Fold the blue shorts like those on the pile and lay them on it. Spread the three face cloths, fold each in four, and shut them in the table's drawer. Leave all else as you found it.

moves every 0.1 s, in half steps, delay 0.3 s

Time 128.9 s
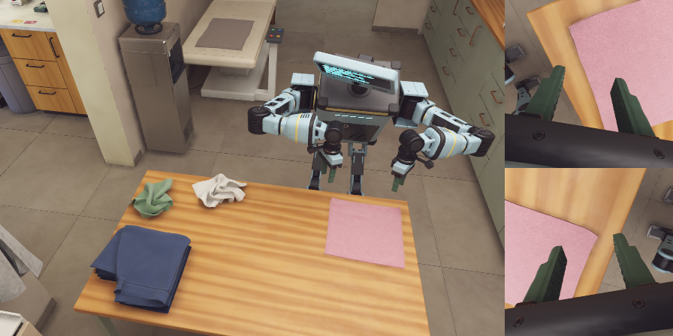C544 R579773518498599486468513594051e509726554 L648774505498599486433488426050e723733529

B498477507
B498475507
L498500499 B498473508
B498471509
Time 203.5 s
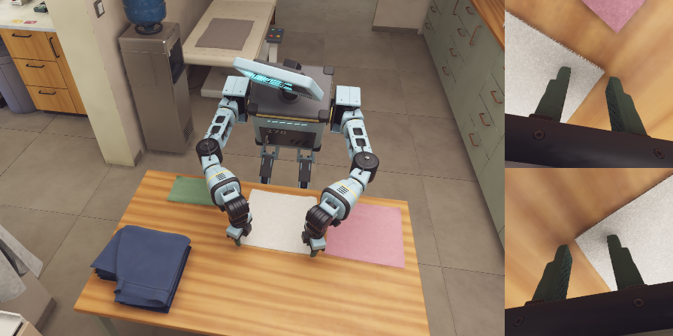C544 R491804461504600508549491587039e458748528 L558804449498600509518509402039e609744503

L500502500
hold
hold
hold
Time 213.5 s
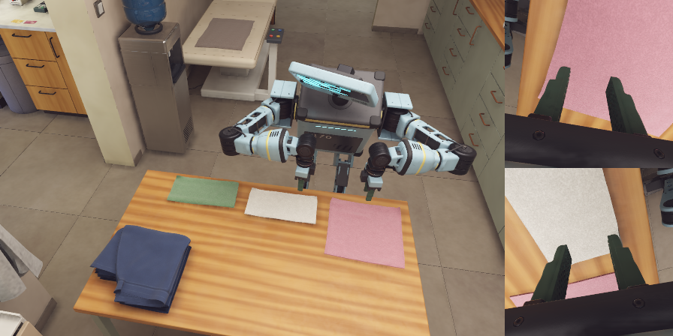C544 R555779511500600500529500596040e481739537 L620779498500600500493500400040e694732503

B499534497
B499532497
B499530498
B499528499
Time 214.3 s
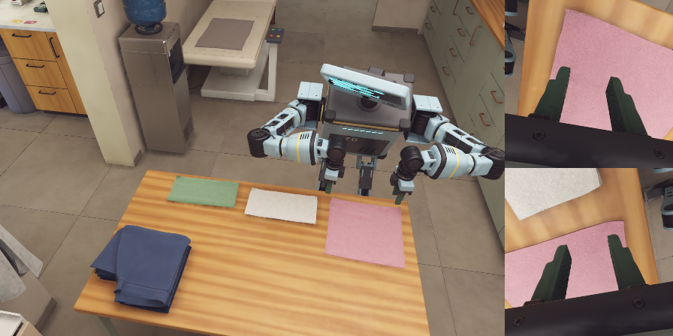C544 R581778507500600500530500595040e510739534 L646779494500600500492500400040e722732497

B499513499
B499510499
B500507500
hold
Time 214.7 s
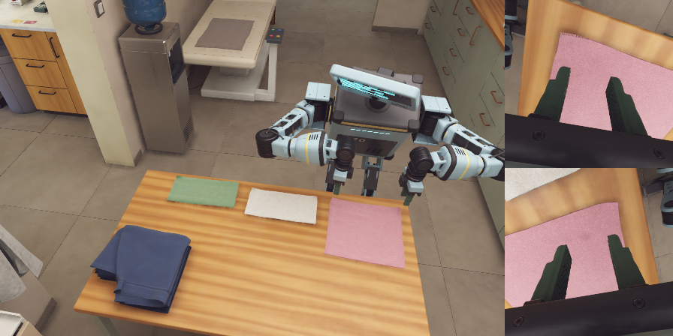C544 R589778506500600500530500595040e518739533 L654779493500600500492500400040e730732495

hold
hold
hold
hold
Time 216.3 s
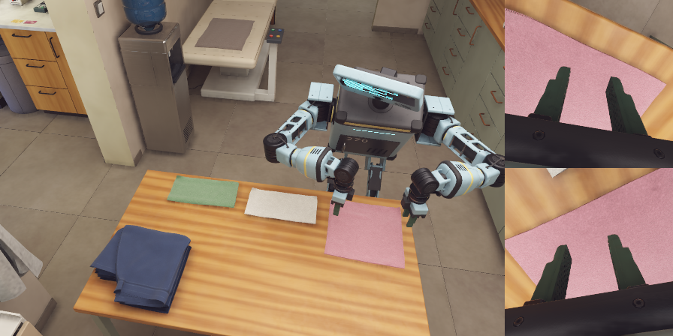C544 R586783483501600501540499591040e526741529 L650783469500600500501500400040e724735490

R485510438498508499500e530496482 L484508440497492501500
R485514438500508500500 L482512439497492501500
R485510438500508500500 L482512439500494500500
R486510441497508501500 L483510442500494500500
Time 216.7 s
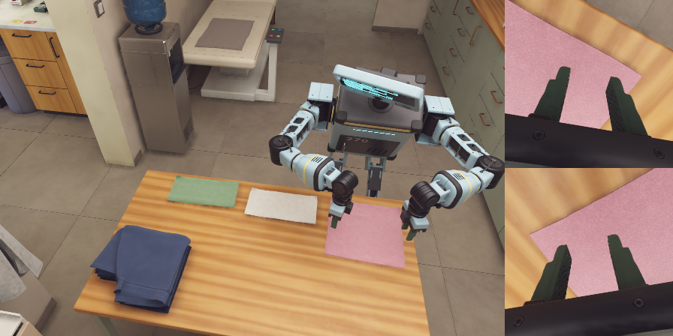C544 R582785469500600500546499589040e531741525 L646785456500600501506501400040e716735488

R489510452497506501500 L486508452498494499500
R491506466500504500500 L491504466498496499500
R496502482 L496502482
R500500496497502501500
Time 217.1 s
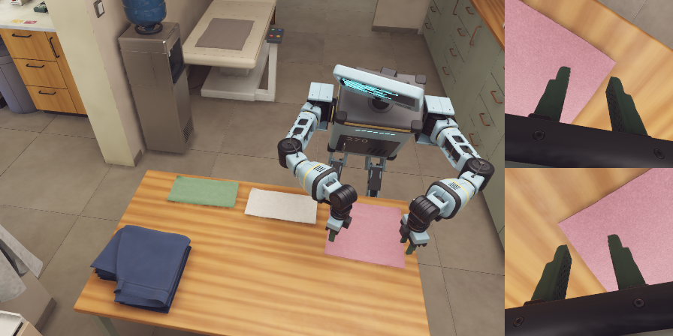C544 R579788454500600500552500585040e539741521 L642788441500600501512501401040e705736487

R500500500
R500500500500500500500
hold
hold
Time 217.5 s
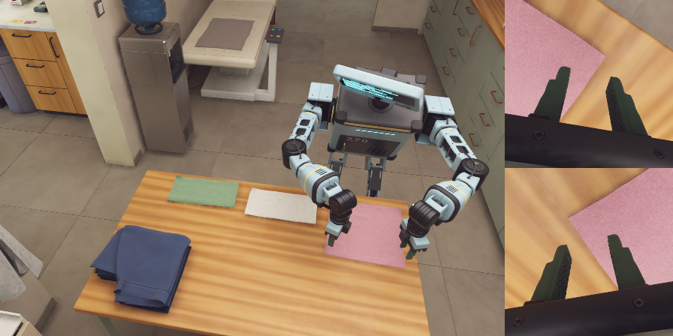C544 R578789451500600500553500585040e543741519 L641789437500600500513500401040e700736486

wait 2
R496506498 L501506498502500501500
R493514496503500499500 L500514496504500502500
R489524494505502496500 L497524492504500500500
R488530494505502496500 L498530490506502501500
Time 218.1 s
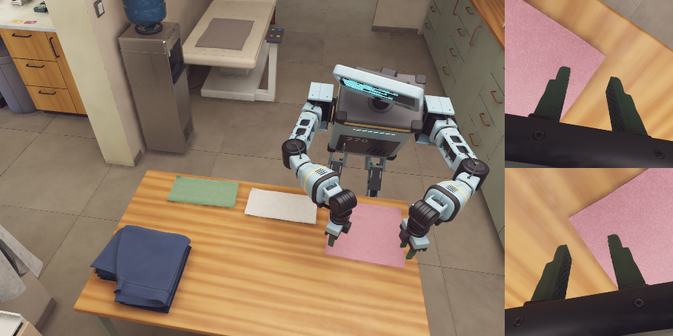C544 R578789451500600500553500585040e543741519 L641789438500600500513500401040e700736486

R488532496506502497500 L497532492506502501500
R493532496506500497500 L499532493506500501500
R496532498505500496500 L499534497506500501500
R496534500504502497500 L499534497506502501500
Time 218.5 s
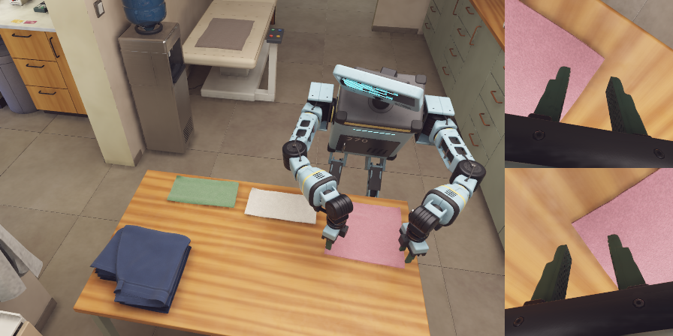C544 R576793450502600503554496584040e544743519 L641793436500600504513504401040e698739486

R498534499 L498532499
R500534500 L500532500
R500526500 L502526501
R500518500 L500520500
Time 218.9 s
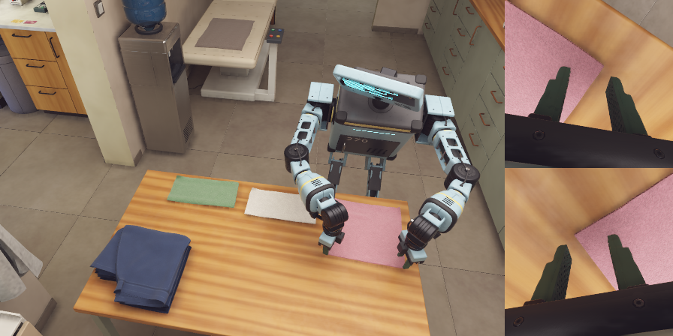C544 R574801449505600507555492583040e546747518 L641801435499600509512509401040e694743486

R500510500 L500510500
hold
L501500498
hold
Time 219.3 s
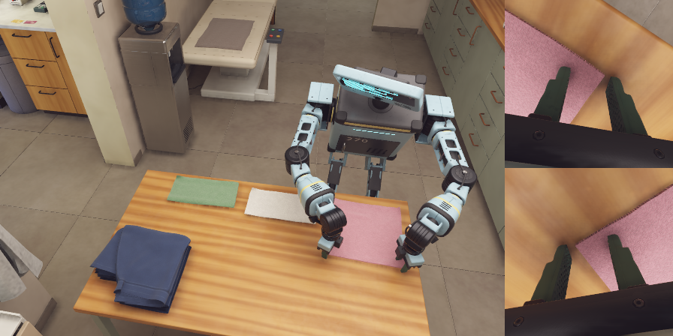C544 R574806449505600507555492583040e547749518 L641806435499600509512509401040e693746487

R500506500503500499495 L500502500500500500495
R502506501
R503506504500500500495 L499504502500500500492
R503506506 L498504504
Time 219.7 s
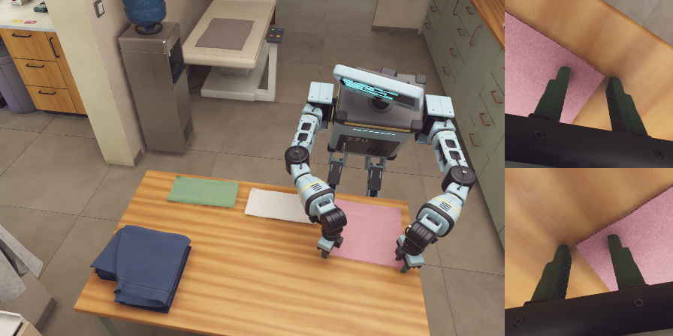C544 R574806449505600507555492583038e547749518 L641807435499600509512509401040e693746487

R503504506501500498496 L500504504500500500496
R503504506 L500504504
R503504504502500501496 L500504504500500500495
R503504504 L500504504
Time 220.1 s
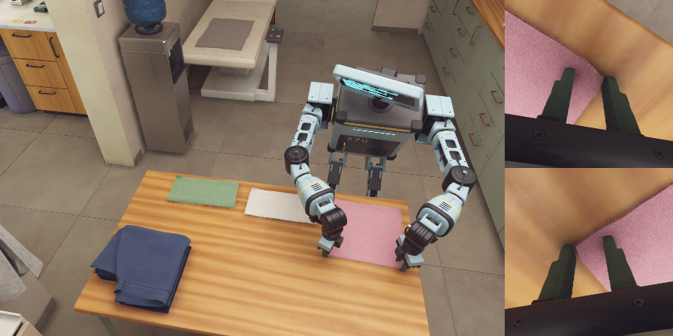C544 R575806449504600507555492583030e546749518 L641807435499600509512509401031e694746487

R503504504500500500495 L500504504500500500496
R502504505 L500504504
R500506504500500500496 L498506504500500500496
R503506504 L500506504
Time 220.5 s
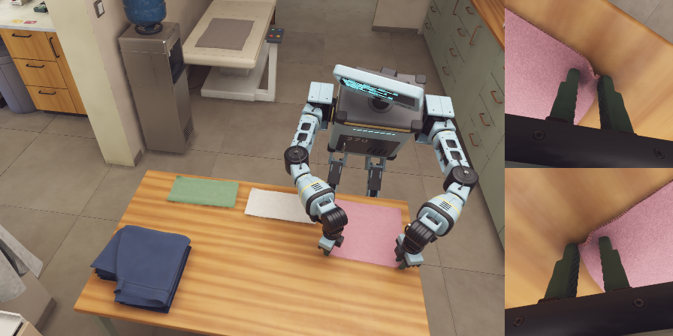C544 R576806450505600508555491583018e546750518 L641807437499600509512509401018e695746487

R503506504500500500493 L500506504500500500493
R503506506500500500493 L499506506501500498493
R501508507 L499506506
R500508504502500501500 L500506504
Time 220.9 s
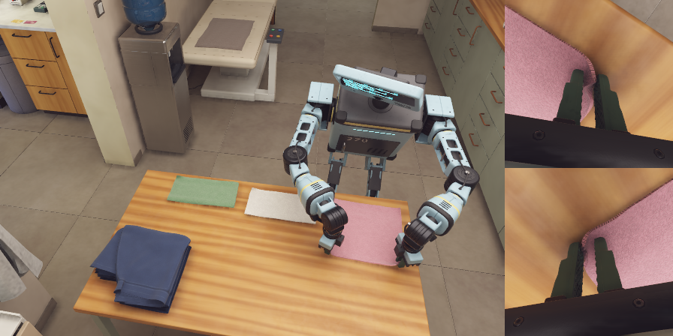C544 R576806451505600507554491583009e545750519 L641807438498600509512509401008e696746487

L502506501500500500500
L502506501
hold
hold
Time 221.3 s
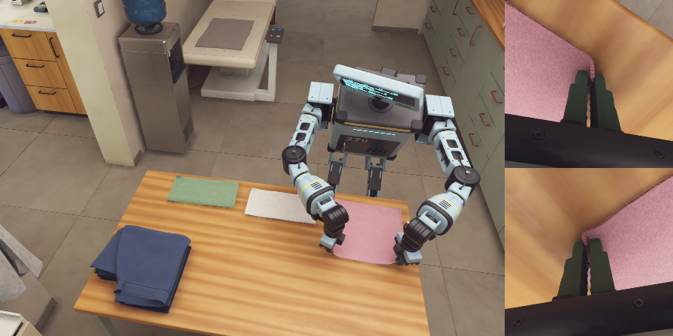C544 R577806452505600507554491583005e544750519 L640807439499600509512509401005e697746486

R497496505499498502500 L503494504498502499500
R498482508498496504500 L503482508498504499500
R502466514498494504500 L504466513496506498500
R506454519496492503500 L506454519495508497500
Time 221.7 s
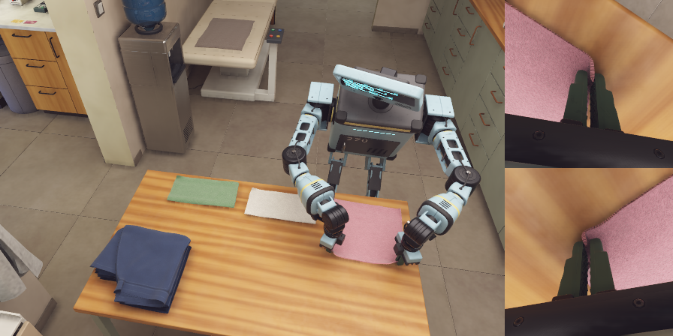C544 R577806452505600507554491584005e544750519 L640806439498600508512509401005e697746486

R507450522495492504500 L507452522495508497500
R506452523495492504500 L506454523496508500500
R507456526496492503500 L506456528496508500500
R507458531496492503495 L508458529496508500500
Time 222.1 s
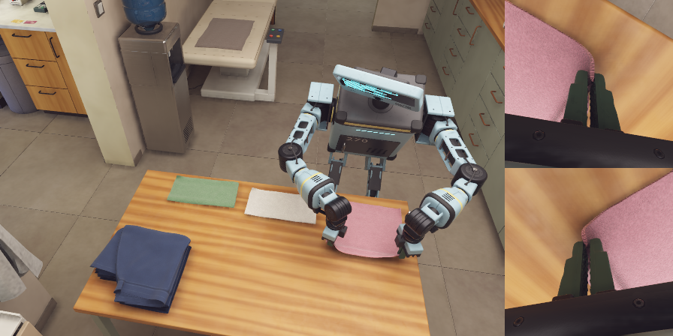C544 R578798456503600505550495586005e540747521 L641798442500600505507505400005e701743486

R508462533496490503500 L509462534496510500500
R507462535495490502500 L509462539496510500500
R508468540495492502500 L508468540496508500500
R507472542495492502500 L508472540495508502500
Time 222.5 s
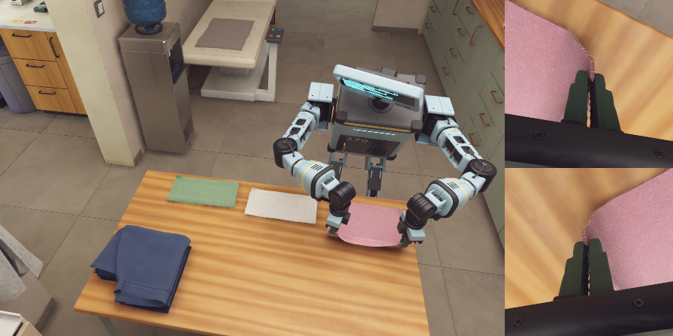C544 R579788462500600501544499590003e535742523 L643789448500600501501501400005e708738487

R509476543495490502500 L511476544495510502500
R510478546496490500500 L512480547496510500500e529480508
R511484548496490503500 L511484548496508500500e531486509
R511488548496490503500 L511488548496508500500e529494508
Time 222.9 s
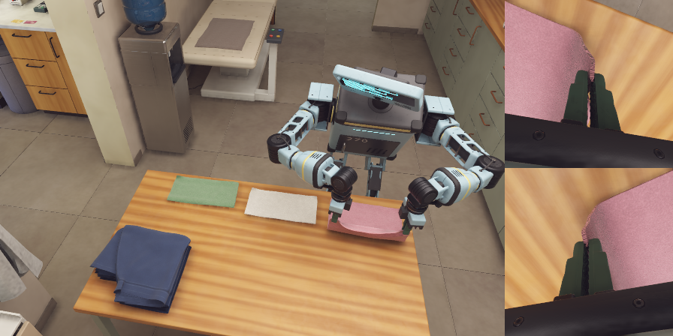C544 R581782469499600497539503592003e529740526 L644782456499600497495497400005e715734488

R512494547495490502500e481494515 L513494549494510499500e525494508
R511500548495490502500 L513500549494510499500
R511506548495490502500 L511506548495510502500
R511514548496492503500 L513514549496510500500
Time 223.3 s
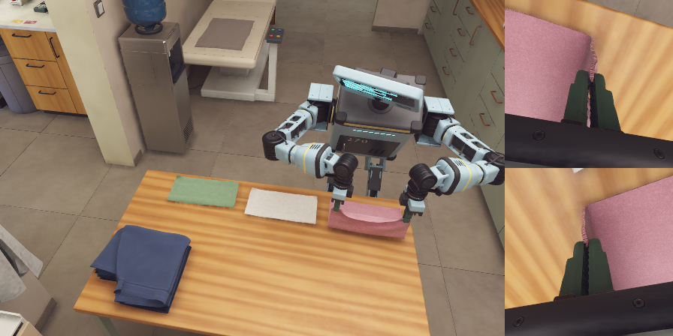C544 R584778480498600493532507594003e525739530 L647779467498600493488493401005e722732490

R512514547495492504500 L511514548494510499500
R510518546495490504500 L510518546494508499500
R509524543495490502500 L509524543496508500500
R508530540495490502500 L510530541496510500500
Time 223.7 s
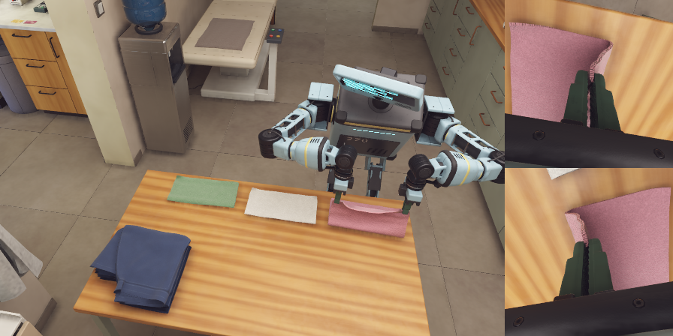C544 R586779490498599489526512596003e521739533 L650780478497599489480488403005e727732492

R508536538495490504500 L509534539494510499500
R508540536495490504500 L507538535494510499500
R509540531494490503500 L507542531494508499500
R506542528495490502500 L509542527494508499500
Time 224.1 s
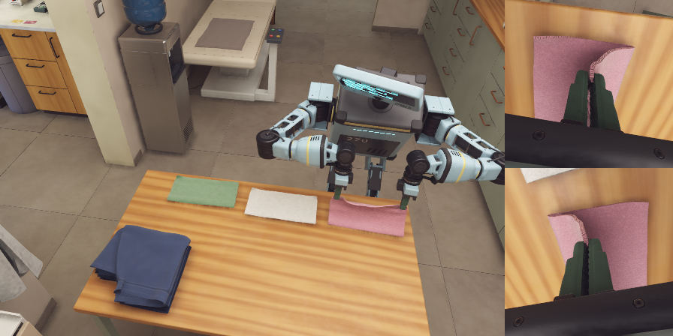C544 R589786501496599484517517597003e518741535 L652786489496599484473483405005e731734493

R506544523496492503500 L507544526494510499500e502516501
R504546522495492504500 L504546522494510499500
R505538516495492504500 L503538515496506498500
R503528511496494503500e497508501 L503528511498504499500
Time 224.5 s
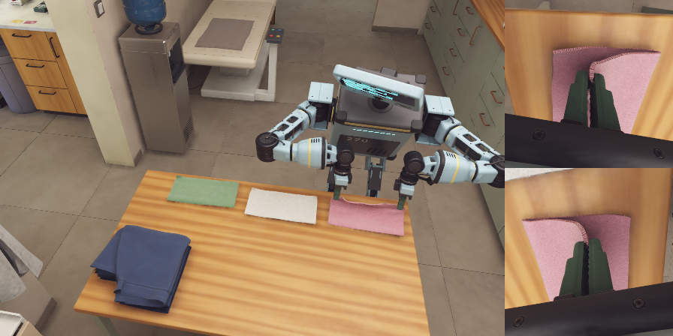C544 R590795508496598480510521597003e518746536 L654795496495598479466479408005e732739493

R500516504 L502516505
hold
R500500500
hold
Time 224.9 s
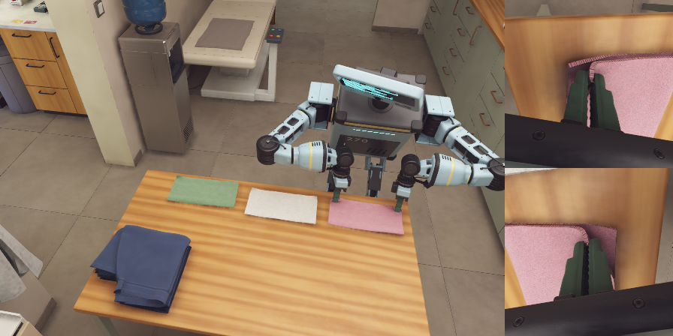C544 R591802511494597477505524597003e518750536 L654802499494597477462476411005e732743493

hold
hold
hold
L503500499
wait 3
R500500500500500500510 L500500500500500500503
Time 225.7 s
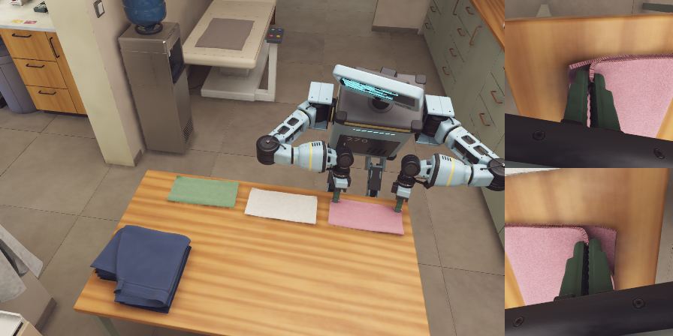C544 R591802511494597477505524597003e518750536 L655802499494597477462476411005e732743494

R500500500500500500513 L500500500500500500512
R499500502 L501498503
R500498504503500499512 L500496504501500498511
R502496505 L500496504
R502492505503500499506 L502494505503500499506
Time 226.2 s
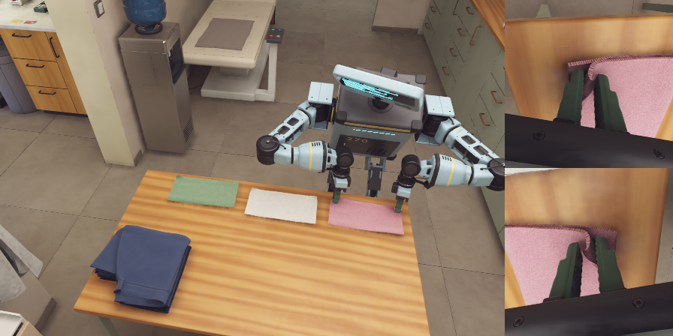C544 R591802511494597477505523597016e518750536 L655802499494597477462476411017e732743494

R502482510507498499500 L502482510509500500500
R503468513513500497506 L503466513514500498506
R504454513518500496500 L503454515518502496500
R504446513518500496500 L503448515518504496504
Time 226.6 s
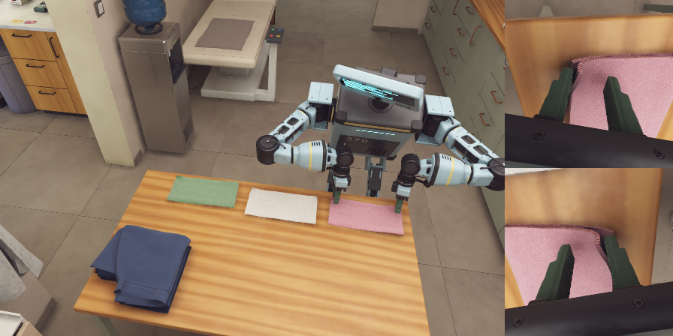C544 R591802512495597478505522597034e518750536 L655802500495597478462477410034e732743493

R499450506 L500454509513512496500
R492460498501502498500 L495466502509524496505e492474498
R486464493 L490472497506528497500
R479464489498502499500 L486474493504528497504
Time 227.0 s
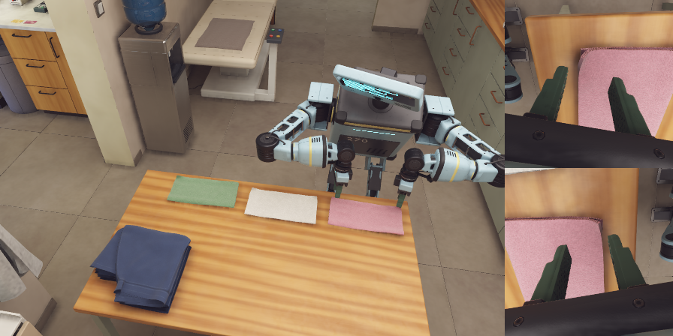C544 R592792515498599490505510599040e518745535 L656792503497599490460490409044e733738494

R472466484497502501500 L480476490504530497500
R468470479496502500500 L475480487504530497504
R463474472 L471484483505528498500
R461478471498502499500 L470488480505528498500
